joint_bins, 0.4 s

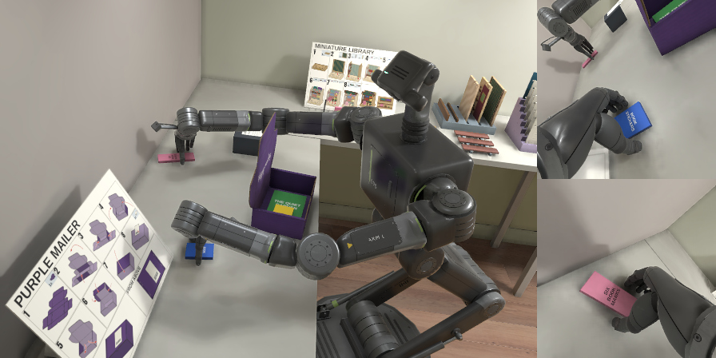R joints 75 46 -54 60 28 -99 92, 599 -539 795, 0 -2 -100, -1 -100 2, 66, tips 15 7 124, 21 87 125, 4 88 125, -13 89 122, -27 88 109. L joints 82 1 -56 41 89 -84 -70, 602 -38 795, 0 -1 -100, 21 98 -2, 74, tips 15 -3 125, 21 -92 126, 4 -92 125, -12 -92 122, -28 -94 108. Torso joints 181. Base. Camera 734 878 1658, -27 -79 -56, -96 26 9

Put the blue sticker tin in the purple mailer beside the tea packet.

128 128 128 127 128 129 128 110 128 132 128 128 123 128 128 123 128 128 123 128 128 126 128 128 128 128 128 128 128 128 135 128 125 128 128 132 128 128 133 128 128 133 128 128 133 128 128 128 128 128
